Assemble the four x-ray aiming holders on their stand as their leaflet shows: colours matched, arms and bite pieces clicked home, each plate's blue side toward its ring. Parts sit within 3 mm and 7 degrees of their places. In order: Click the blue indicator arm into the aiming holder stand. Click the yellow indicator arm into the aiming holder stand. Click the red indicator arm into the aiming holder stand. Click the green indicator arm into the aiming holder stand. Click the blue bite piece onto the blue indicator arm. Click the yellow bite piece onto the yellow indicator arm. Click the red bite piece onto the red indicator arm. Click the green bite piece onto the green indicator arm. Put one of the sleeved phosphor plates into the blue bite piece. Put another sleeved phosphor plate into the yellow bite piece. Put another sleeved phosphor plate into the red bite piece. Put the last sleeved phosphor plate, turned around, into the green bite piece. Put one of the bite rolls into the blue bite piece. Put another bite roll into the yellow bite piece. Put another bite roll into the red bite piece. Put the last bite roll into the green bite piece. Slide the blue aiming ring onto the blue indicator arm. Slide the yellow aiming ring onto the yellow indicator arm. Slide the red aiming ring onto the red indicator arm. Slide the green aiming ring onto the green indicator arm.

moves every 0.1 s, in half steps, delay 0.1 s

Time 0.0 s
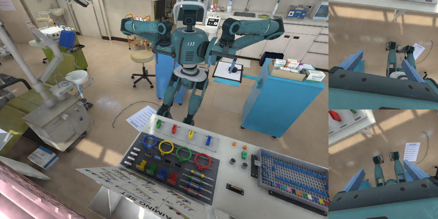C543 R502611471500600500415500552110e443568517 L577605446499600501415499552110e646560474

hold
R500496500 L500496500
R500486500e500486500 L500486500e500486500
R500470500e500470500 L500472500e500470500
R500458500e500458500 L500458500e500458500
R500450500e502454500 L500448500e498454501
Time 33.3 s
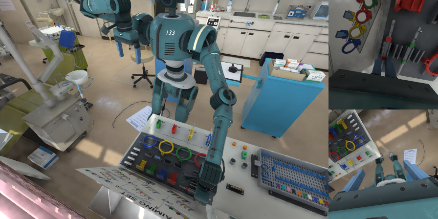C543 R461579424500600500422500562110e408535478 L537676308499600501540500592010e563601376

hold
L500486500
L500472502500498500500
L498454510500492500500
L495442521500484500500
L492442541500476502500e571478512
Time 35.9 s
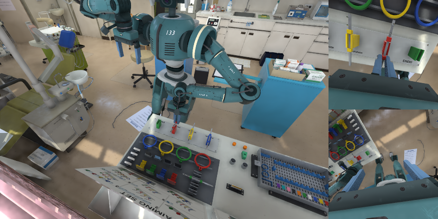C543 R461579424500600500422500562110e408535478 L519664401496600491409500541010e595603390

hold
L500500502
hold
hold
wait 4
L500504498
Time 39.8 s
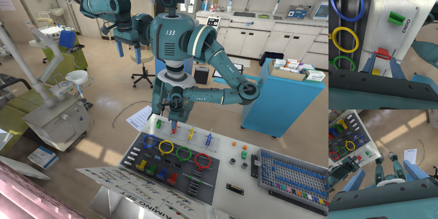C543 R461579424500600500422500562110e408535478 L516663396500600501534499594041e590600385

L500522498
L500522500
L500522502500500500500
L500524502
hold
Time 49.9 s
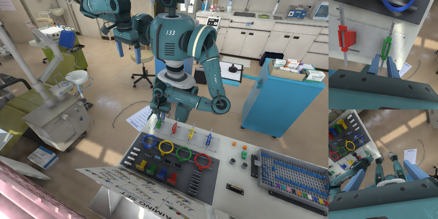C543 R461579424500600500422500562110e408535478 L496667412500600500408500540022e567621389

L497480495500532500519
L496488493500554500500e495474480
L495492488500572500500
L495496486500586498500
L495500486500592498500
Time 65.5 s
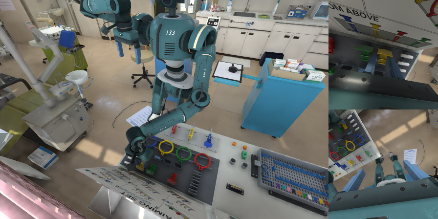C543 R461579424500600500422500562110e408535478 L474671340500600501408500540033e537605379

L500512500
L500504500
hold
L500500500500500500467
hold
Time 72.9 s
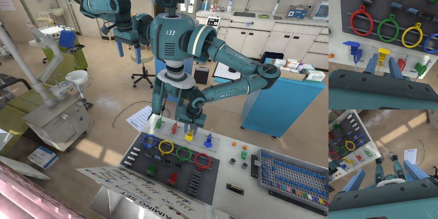C543 R461579425500600500422500562110e408535478 L533649371500600501408500539033e604582390

L466488423
L459510409500502500500
L457528402
L455538402
L458546405
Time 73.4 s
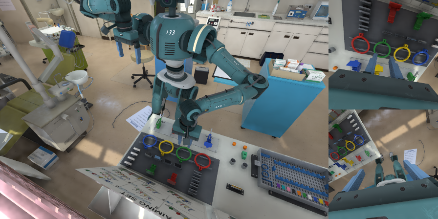C543 R461579424500600500422500562110e408535478 L523648350500600502408499539033e591590382

L460552412
L465554419496502501500
L473548437
L482536456
L490524475498500500500
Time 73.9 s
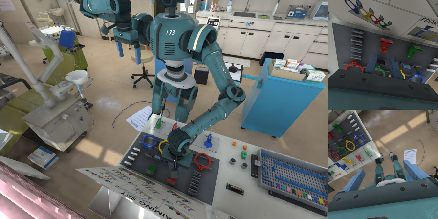C543 R461579424500600500422500562110e408535478 L512661329499600501408499540033e570598377

L495516486
L498510491
hold
L499502498
hold
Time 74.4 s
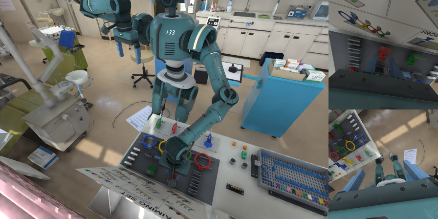C543 R461579424500600500422500562110e408535478 L511665325500600501408499540033e564600376

hold
hold
hold
L500512500
L500524500
L500534500
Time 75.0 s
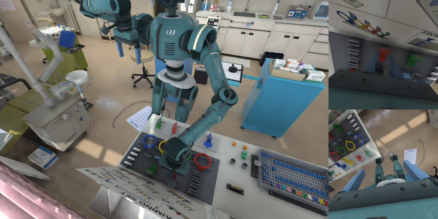C543 R461579425500600500422500562110e408535478 L511666324500600501408499540033e564600376

L500538500
L500536502
L500526500
L500514498
hold
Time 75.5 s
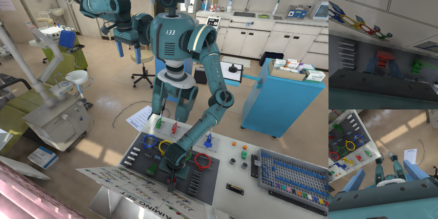C543 R461579424500600500422500562110e408535478 L511675324500600501408499540033e562604377

hold
L500498502500500500467
hold
L500500500
hold
hold
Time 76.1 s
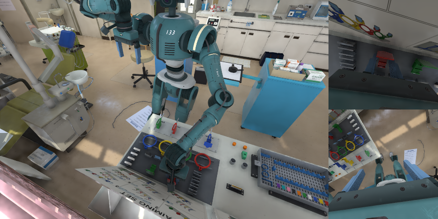C543 R461579424500600500422500562110e408535478 L511675324500600501408499540033e561604377

hold
hold
hold
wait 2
L500486502e509488496
L500468508
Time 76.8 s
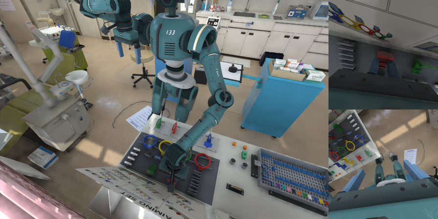C543 R461579424500600500422500562110e408535478 L510675324500600501408499540021e561604377

L502452523
L501446544
L501446570
L499452593
L500460607
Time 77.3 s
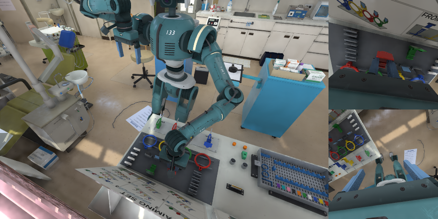C543 R461579424500600500422500562110e408535478 L511663334500600500408500540021e572599377

L498468615
L499476619
L499484617
L498494613e523492508
L498504605e513500507
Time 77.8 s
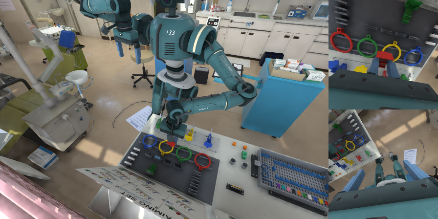C543 R461579424500600500422500562110e408535478 L511655364500600500409500540021e584597381

L498512582
L499520560
L499520535
L499516520
L499510510
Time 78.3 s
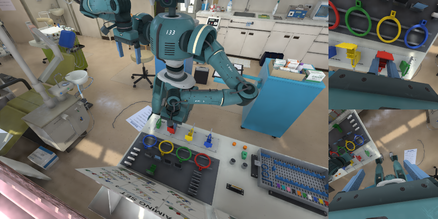C543 R461579424500600500422500562110e408535478 L511658383500600500408500540021e586598383

L499506504
hold
hold
hold
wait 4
L502504500500498500500
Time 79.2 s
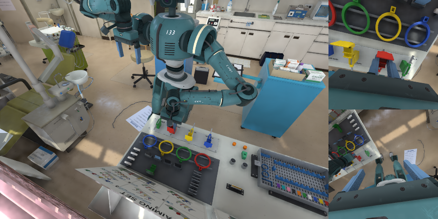C543 R461579424500600500422500562110e408535478 L511659385500600500408500540021e586599383

L502508500502496499500
L502510499
L500510500500498500500
L500512500
L500512500
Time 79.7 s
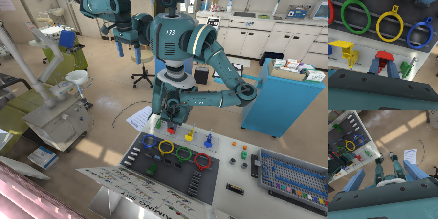C543 R461579424500600500422500562110e408535478 L512662385501600501408500538021e586600383

L500514500
L500516500
L500518500
L500524500
hold
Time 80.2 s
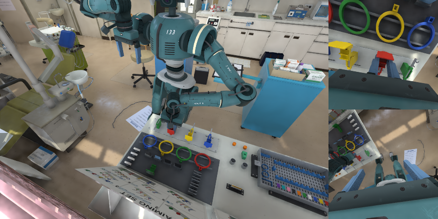C543 R461579425500600499422500562110e408535478 L511663385500600501408500538021e586601384

hold
L502516500
L500508500
L500502500
L500496500
L500494500
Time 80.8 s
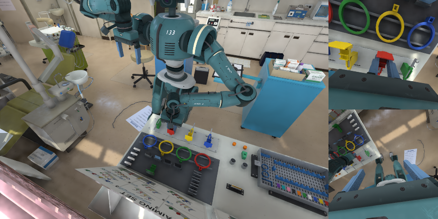C543 R461579424500600500422500562110e408535478 L511663385500600501408500538021e586601384

hold
hold
L500494500502500500512
hold
hold
L500500502500500498500
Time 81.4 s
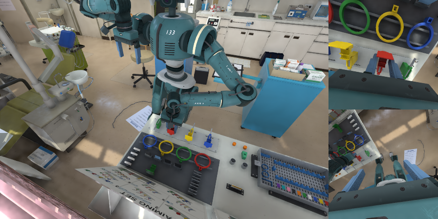C543 R461579425500600499422500562110e408535478 L511662384500600501408499538033e587600384

hold
L500502500
hold
hold
hold
L500484500
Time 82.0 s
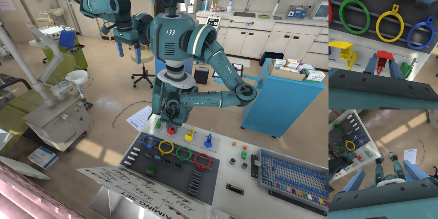C543 R461579424500600500422500562110e408535478 L511663385501600501408500538033e586600384

L499468498
L494448490
L490434481
L480430458
L472440439
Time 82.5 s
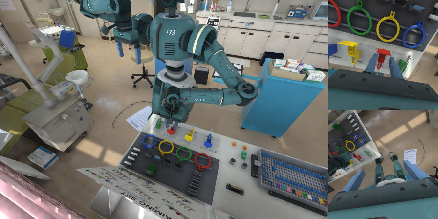C543 R461579424500600500422500562110e408535478 L510652382500600501408500538033e585597382

L460456420500502500500
L454472404e442494475
L450492397e434496477
L450508395
L451530399
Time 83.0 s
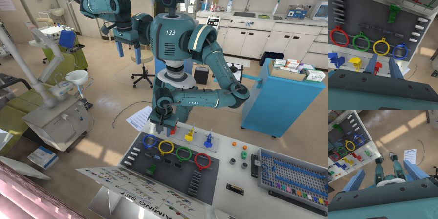C543 R461579424500600500422500562110e408535478 L499642361500600501408500539033e572596376

L454548404498502500500
L462564420
L473574437
L483570461
L491560477
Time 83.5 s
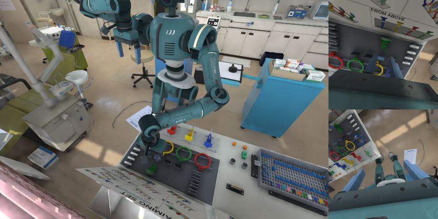C543 R461579424500600500422500562110e408535478 L488655338501600502408500540033e553599375

L497542489
L499526496
L499512498
L498506500
hold
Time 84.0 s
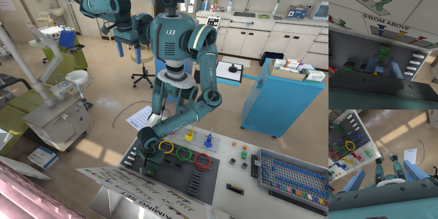C543 R461579424500600500422500562110e408535478 L487664335500600501408500540033e548602376

L500502500
hold
hold
hold
L500512500
L500524500
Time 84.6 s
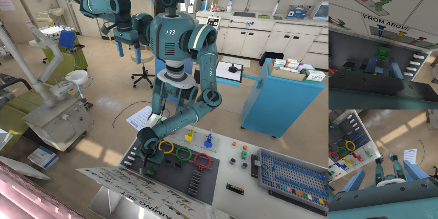C543 R461579424500600500422500562110e408535478 L486665335500600501408500540033e548602376

L502536500498502500500
L502538500
L500534500
L500526500
L500514500
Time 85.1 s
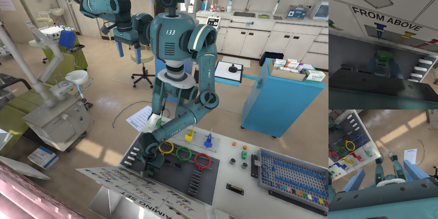C543 R461579424500600500422500562110e408535478 L486674335500600500408500540033e547605378

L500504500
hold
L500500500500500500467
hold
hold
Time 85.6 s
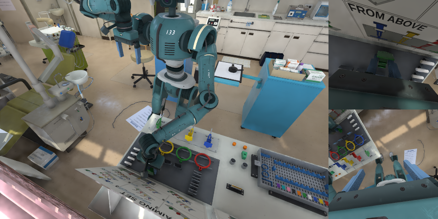C543 R461579424500600500422500562110e408535478 L487675335500600500409500540023e546606378

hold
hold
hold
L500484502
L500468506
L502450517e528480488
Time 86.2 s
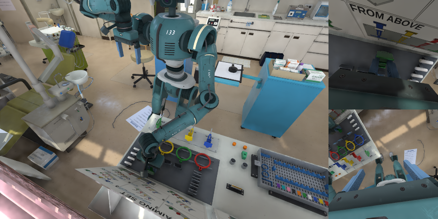C543 R461579424500600500422500562110e408535478 L486673335500600500409500540021e547606378

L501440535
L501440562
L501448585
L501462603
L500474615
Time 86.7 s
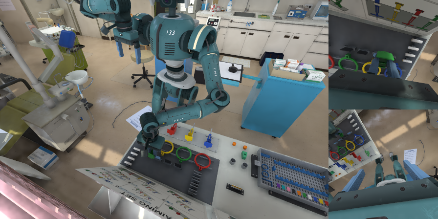C543 R461579424500600500422500562110e408535478 L487658350500600499409501540022e557602376

L501484620
L503492620
L501500618e510514509
L501508610e502516509
L500514589e498518508
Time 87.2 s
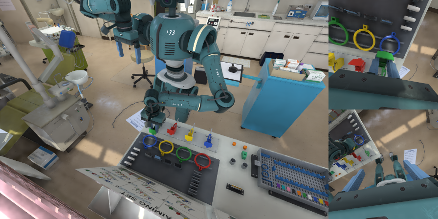C543 R461579424500600500422500562110e408535478 L488655381501600499409501541021e563605378

L500518564502500500500
L498516539
L498512522
L499506510
L501504504
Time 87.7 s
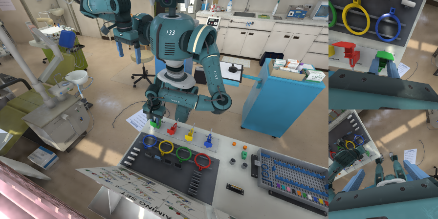C543 R461579424500600500422500562110e408535478 L488659394501600500409500540021e562609380

hold
hold
L500500500
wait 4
L500504500502500500500
L500508502
L500510502
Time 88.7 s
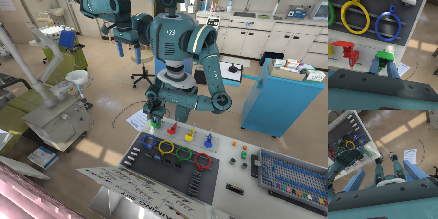C543 R461579424500600500422500562110e408535478 L489660395500600501409500540021e562610380

L500512500
L500512500
L500512500
L500514500
L500516500
